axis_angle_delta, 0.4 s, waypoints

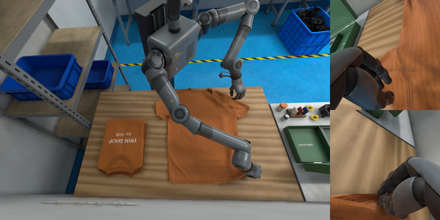R 775 -222 21, -3 -1 -100, 91 41 -3, 0, tips 17 44 121, 24 58 125, 6 55 124, -13 50 121. L 465 127 67, 0 0 -100, -94 34 0, 12, tips 17 -34 123, 25 -63 124, 6 -63 124, -14 -64 121. Base. Camera 565 -568 957, -38 30 -87, 73 68 -8

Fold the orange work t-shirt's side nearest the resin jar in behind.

right position: 0.0 0.0 0.0; thumb: 0.5 3.1 -1.9; index: -0.2 -2.6 -1.2; middle: 0.0 -1.2 -0.6; ring: 0.0 0.1 0.0
left position: -3.1 -1.4 -1.0; rotation: 0.04 0.21 -0.98 6.2; gripper: 1.5; thumb: 0.0 0.4 0.1; index: 0.0 0.0 0.1; middle: 0.0 0.0 0.1; ring: 0.0 0.0 0.0
